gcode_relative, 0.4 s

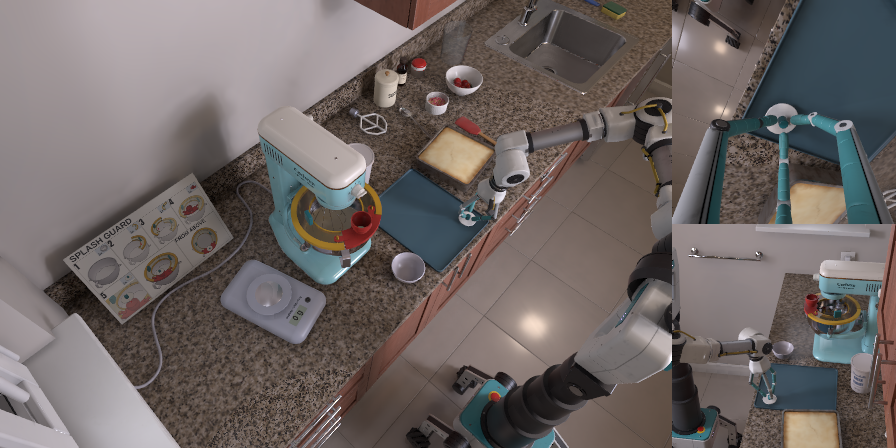R 517 -271 39, 22 0 -98, 98 0 22, 23, tips 0 -18 200, 16 9 199, -16 9 199. Base. Camera 206 671 1296, 40 -40 -83, -71 -70 0

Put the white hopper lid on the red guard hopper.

G91 G1 X-0.1 Y0.0 Z-0.8 A0.0 B0.0 C0.0 S20.8
M100 (thumb) 0.0 3.2 0.0
M100 (index) -2.3 -1.2 -0.1
M100 (middle) 2.3 -1.1 -0.1
